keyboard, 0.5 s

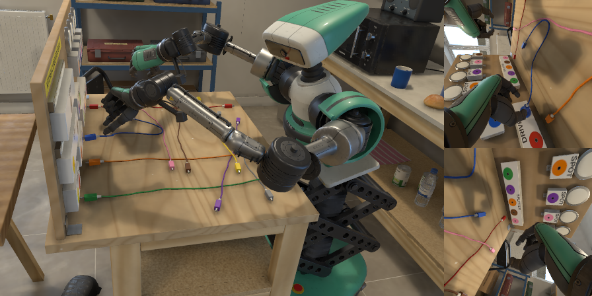R -217 437 1196, -21 67 71, -96 1 -29, 18, tips 15 24 124, 15 69 125, 6 44 74, -10 40 66, -21 39 60. L -258 481 909, -67 72 -18, 25 -1 -97, 18, tips 15 -23 124, 15 -70 125, 6 -43 71, -10 -40 65, -21 -39 58. Base. Camera 569, 4 50 87, 100 -9 0

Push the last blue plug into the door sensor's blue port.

R> x1 L> a16 f13 s4 k2 j8 middle 0 0 2
